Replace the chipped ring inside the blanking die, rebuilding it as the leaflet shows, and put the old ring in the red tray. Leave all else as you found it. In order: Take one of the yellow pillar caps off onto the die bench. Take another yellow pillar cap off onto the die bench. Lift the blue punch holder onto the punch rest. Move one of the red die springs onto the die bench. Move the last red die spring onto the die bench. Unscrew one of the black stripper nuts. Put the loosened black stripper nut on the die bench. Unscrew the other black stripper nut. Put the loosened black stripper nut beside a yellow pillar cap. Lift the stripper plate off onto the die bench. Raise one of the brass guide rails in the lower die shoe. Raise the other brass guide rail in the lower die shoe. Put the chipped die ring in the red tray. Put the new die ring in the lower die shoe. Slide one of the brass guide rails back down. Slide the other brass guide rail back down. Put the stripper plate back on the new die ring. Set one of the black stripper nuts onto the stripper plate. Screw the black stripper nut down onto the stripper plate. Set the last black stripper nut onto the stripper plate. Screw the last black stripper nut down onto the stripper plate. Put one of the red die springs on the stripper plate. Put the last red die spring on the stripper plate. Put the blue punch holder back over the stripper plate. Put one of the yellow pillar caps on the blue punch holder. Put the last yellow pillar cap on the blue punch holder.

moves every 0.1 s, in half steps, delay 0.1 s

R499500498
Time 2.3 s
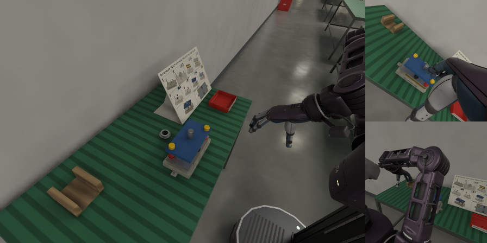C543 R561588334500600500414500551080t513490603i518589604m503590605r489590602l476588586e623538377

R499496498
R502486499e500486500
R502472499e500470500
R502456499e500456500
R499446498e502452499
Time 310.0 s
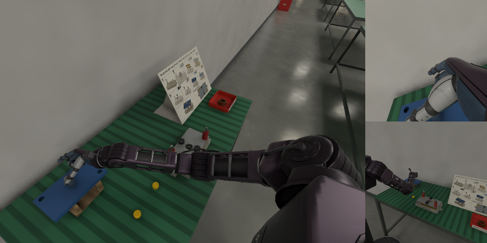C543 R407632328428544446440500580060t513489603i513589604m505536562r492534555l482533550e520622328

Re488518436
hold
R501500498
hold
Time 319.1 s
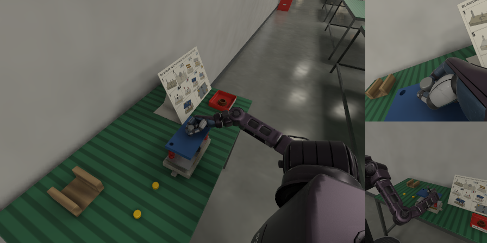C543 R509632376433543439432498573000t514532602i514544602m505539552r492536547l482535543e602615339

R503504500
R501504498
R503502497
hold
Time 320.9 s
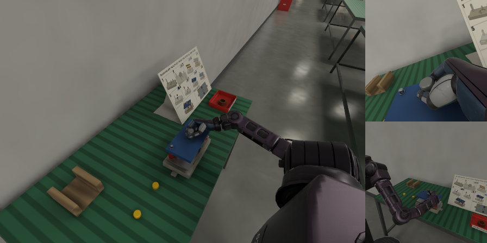C543 R509637376434543439431498573000t514531603i515545603m505539552r492536547l482535543e600618338

R506500502t500497500i499503500
R507502503t500490500i499510500m500499502r500500501l500500501
R507502503t499481501i499520501m500500503r500497503l501498502
Rt499483501i499522501m500499504r500498505l500499503
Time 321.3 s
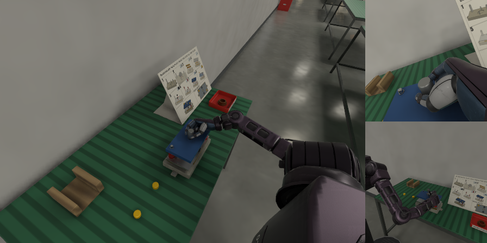C543 R510637377434543439431498573010t514523603i513554604m505539554r492536548l482535543e600618338

Rt499491501i499512501m500500505r500499503l501498504
R498500499i500501501m500499504r500500502l500499505
Rm500499504r500500502l500499505
Rl500500504
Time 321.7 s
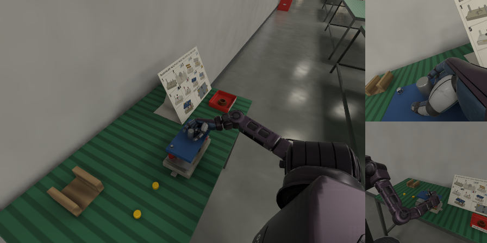C543 R511637377434543439431498573030t513510604i513569605m505538559r492534552l482532548e600618338

Ri500499500m500499502r500500502
Rr500500502l500501502
R502490501
R508468506
R503444503t500489500i500512500l500500499
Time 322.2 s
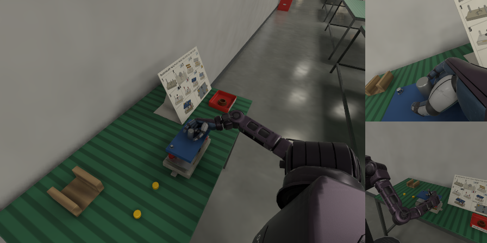C543 R511637377434543439431498573029t513511604i513567606m505537562r492534555l482533552e600618338

R489428488500498500500t500487500i500513500e519464521
R467438465
R441466439498496499500l500500499
R425488421t500499500
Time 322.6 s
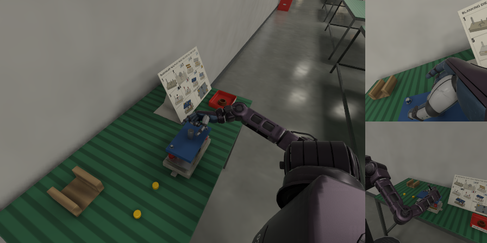C543 R510625376434543438431498572046t513499605i513579606m505537562r492534555l482533551e604612341

R419498416
R423498420500498500500
R436498433500496500500
R454498452
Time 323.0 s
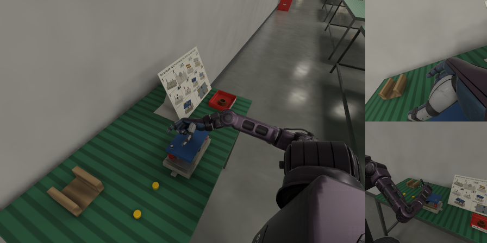C543 R495624360436543437430499571048t513498604i513580606m505537562r492533555l482533550e601610345

Re488496511
R492500491
hold
hold
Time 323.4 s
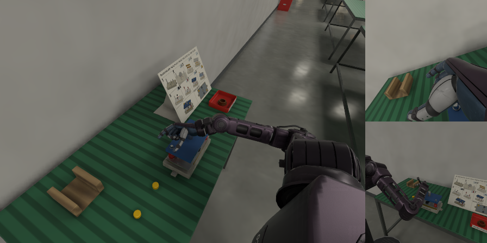C543 R489624354437543436429499570047t513498604i513580606m505537562r492533555l482533550e598609348

hold
hold
R497500500
R496502499
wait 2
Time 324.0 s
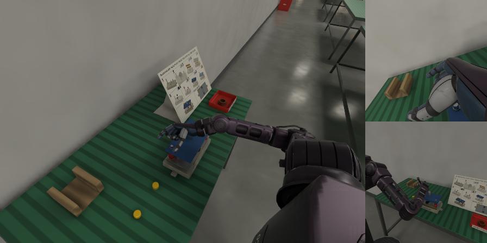C543 R489624354437543436429499570047t513498604i513580606m505537562r492533555l482533550e598609348

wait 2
Rt500499500i501502500m500500504
Rt500496500i503505500m499504519
Rt500494499i505507499m499523536
Rt500493499i506506499m499544537
Rm501546522
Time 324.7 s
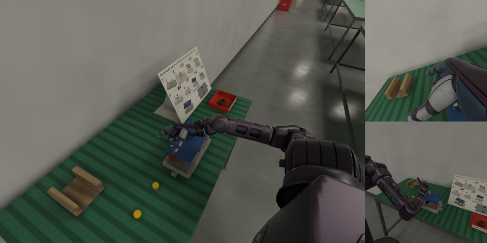C543 R489624354437543436429499570056t513494604i516586605m504541583r492533555l482533550e598609348

Rm501529505
Rm501514500
hold
hold
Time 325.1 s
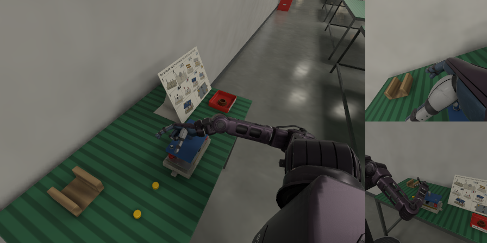C543 R489624354437543436429499570080t513490603i520589604m505587605r492533555l482533550e598609348

R485506475510496488500t500504501i500498501m500498500
R469518446526490475500t500516501i500488501m500488500
R455534425536486465500e444516521
R452548417543486463500t500512500i500489500m500489500
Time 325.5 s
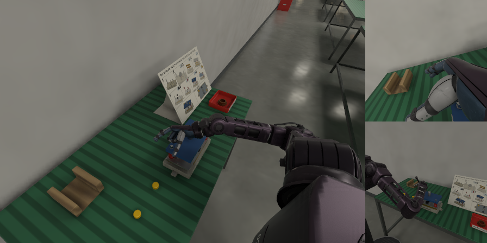C543 R487626350442552437426500568076t513495605i520584606m505585606r492533555l482533550e595608351

R448558411547486461500t500510500i500490500m500489500
R447562410550486461500t500507500i500490500m500489500
R447562410552484462500t500509500i500498500m500497500
R449558414549484465500t501523495i499492499m500492498r500501498l500500498e376548472
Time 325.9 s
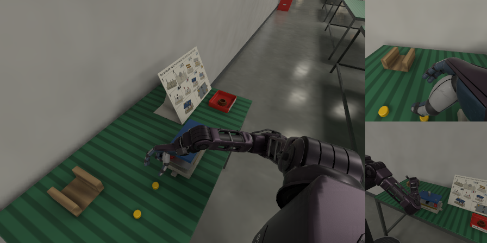C543 R478638334465581453420500560046t513511605i520569606m505570606r492533555l482533550e577619350

R460546429541488472500t500506499i500496499m500495499r500501500l500500499e397526481
R472534449529492480500t500494501i500499500m500498500r500500501l500500501e424502495
R478524457521492486500m500502501l500500501e433472523
R480522458520492488500t500492501e417434554
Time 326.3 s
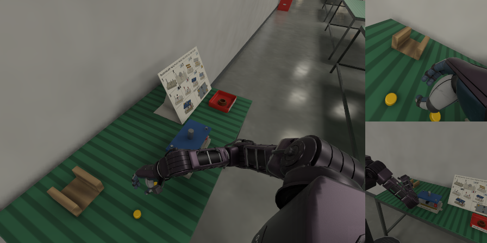C543 R470648321485596476416500554031t513520604i519564605m505564605r492534555l482533549e557625346

R480524461520492488500e396400568
R482530462521494486500e378382555
R482530462520494485500e365378527
R484528469521494486500e370390498
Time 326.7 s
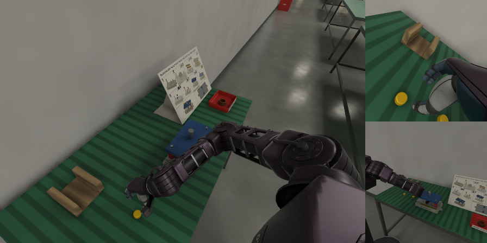C543 R466653313494599490413500549041t513513605i520566606m505566605r492534556l482533550e537609355

R491516482516496490500e415426490
R498506493e464466494
hold
hold
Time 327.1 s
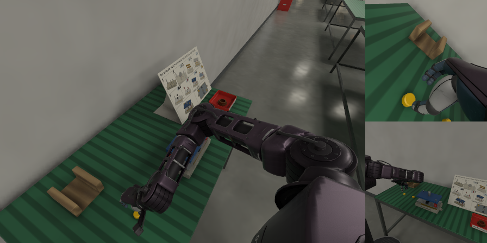C543 R464657310500600500412500547041t513512605i520566606m505566605r492534556l482533550e519594355

hold
hold
hold
R501498496
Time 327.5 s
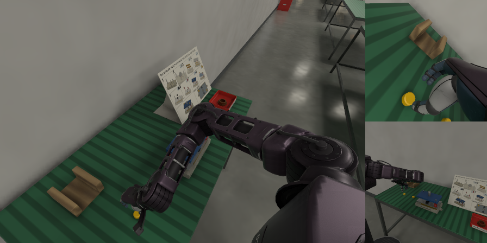C543 R464657310500600500412500547041t513512605i520566606m505566605r492534556l482533550e519594355

hold
R501500496
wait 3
R505524497e494498498
R509548495e492506491
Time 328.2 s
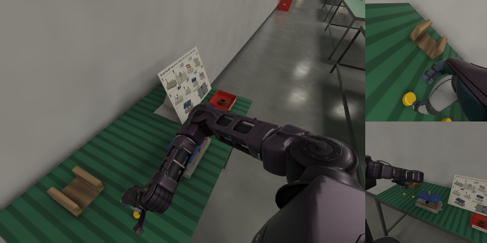C543 R465657309500600500412500547041t513512605i520566606m505566605r492534556l482533550e519594354

R508558496e496518489
R505552497e502524488
R503532497
hold
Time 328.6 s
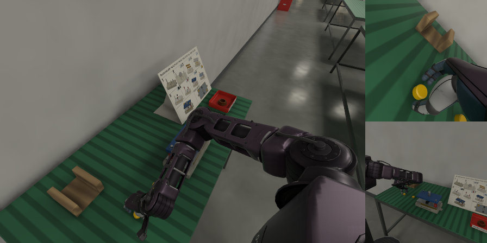C543 R466668309501600500412501547041t513512605i520566606m505566605r492534556l482533550e518596352

hold
Rt500507500i500494500m500494500
Rt500513500i500488500m500488500
Rt500513500i500487500m500488500
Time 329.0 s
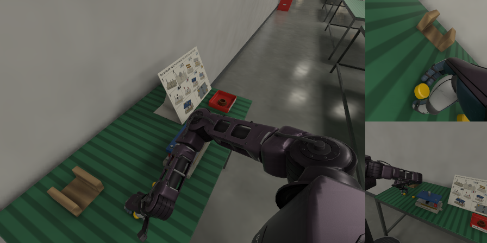C543 R466668309500600500412500547034t513516605i520563606m505563605r492534556l482533550e518597352

Rt500503499i500498499m500498499
Rt500507498i500497499m500497499r500500499l500500499
Rt501513496i499495498m500495497r500500497l501500498
Rt501514496i499493498m500493497
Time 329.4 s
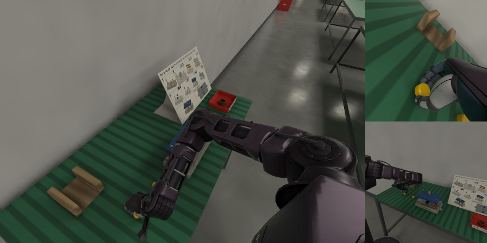C543 R466668309500600500412500547020t513524604i520556605m505557605r492534555l482533549e518597352

Ri499493498m500493497r500500498l501500498
Rm500493498r500500498l500500498
Rr500500498l500500498
Rr500500498l500500498
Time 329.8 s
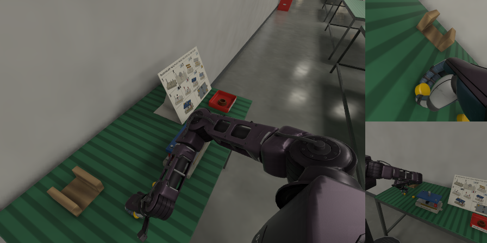C543 R466668309500600500412500547018t513525604i520555605m505556605r492534552l482533547e518597352

hold
Rr500500498l500501498
hold
R500500500
Rr500501498l500501499
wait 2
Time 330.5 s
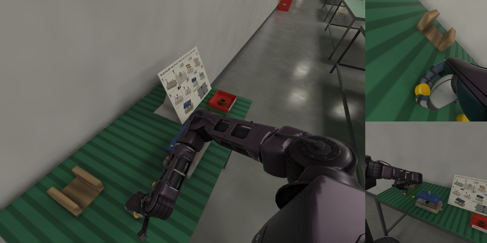C543 R466668309500600500412500547018t513525604i520555605m505556605r492534548l482535544e518597352

R506476508
R512452523r499501499l500500499
R523438547
R535438567e559444558
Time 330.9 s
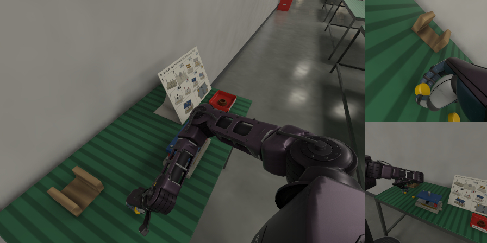C543 R467663312500600500412500547018t513525604i520555605m505556605r492535547l482535543e520595355

R541438580e574440561
R543438584e584440555
R541438582e593442550
R541438582e598444541
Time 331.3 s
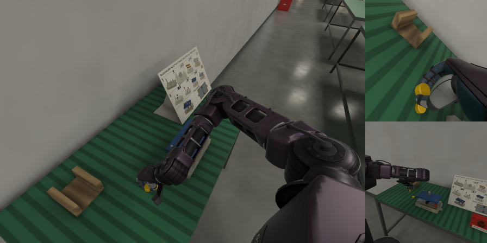C543 R475651328500600500412500547018t513525604i520555605m505556605r491535547l482535542e533584366

R541438582e600442532
R543438584
R543438584
R543440584
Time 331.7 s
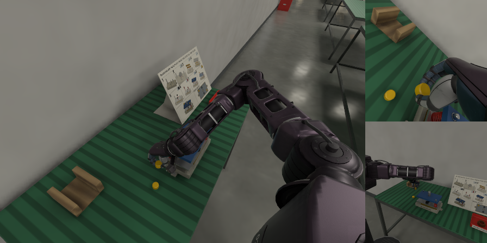C543 R483639345500600500412500547018t513525604i520555605m505556605r491535547l482535542e553573372

R543452584
R540468581
R530500561
R518526538
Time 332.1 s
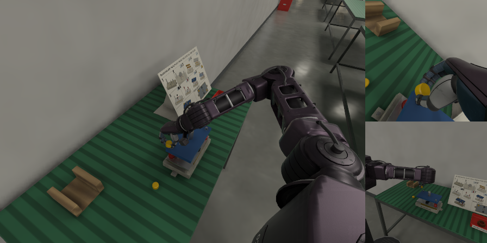C543 R491631361500600500412500547018t513525604i520555605m505556605r491535547l482535542e572568372

R507528516
R502514504
hold
hold
